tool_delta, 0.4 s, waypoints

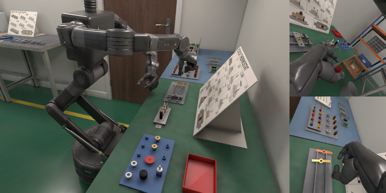R 222 395 938, -1 100 0, 71 0 71, 9, tips 17 29 106, 18 63 108, 6 43 74, -10 40 66, -21 39 59. L -7 421 850, -67 21 -72, -73 0 68, 19, tips 15 -23 125, 15 -71 125, 6 -44 74, -10 -40 66, -21 -39 60. Base. Camera 491, 1 50 87, 100 -1 0

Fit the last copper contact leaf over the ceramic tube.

R518560503500499471498t500502500i500500500m500500501r500500501l501500500 L500500499500500500501t500500500i499500500m500500501r500499500l500500500 B500500500
